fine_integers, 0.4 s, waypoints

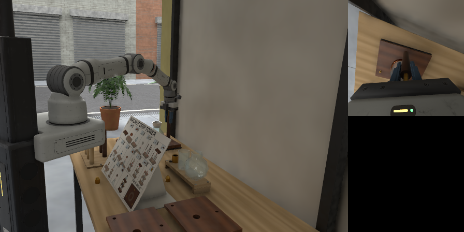R 801 55 868, 0 0 -100, -5 -100 0, 23. Base. Camera -591 -984 1293, 79 57 -22, 59 -81 3
80130,5471,86769,31385,-777,-30,2331,0,0,0

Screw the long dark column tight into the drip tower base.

80244,5574,86875,27611,-14947,21,1728,18,0,0
